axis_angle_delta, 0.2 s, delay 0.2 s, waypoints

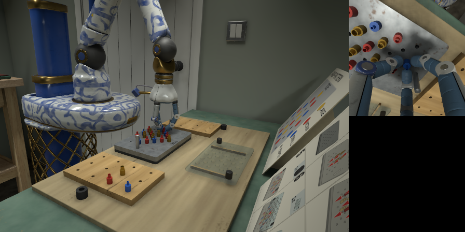R 391 -6 50, -1 0 -100, 1 100 0, 15, tips 0 -15 146, 13 8 147, -13 8 146. Base. Camera 764 -625 301, -45 85 -28, 88 48 3

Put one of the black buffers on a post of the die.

position: 0.7 0.8 2.3; rotation: 0.18 0.03 0.98 0.7; gripper: 1.6; thumb: 0.0 0.0 0.0; index: 0.1 0.0 0.0; middle: 0.0 0.0 0.0
base: 0.0 0.0 0.1
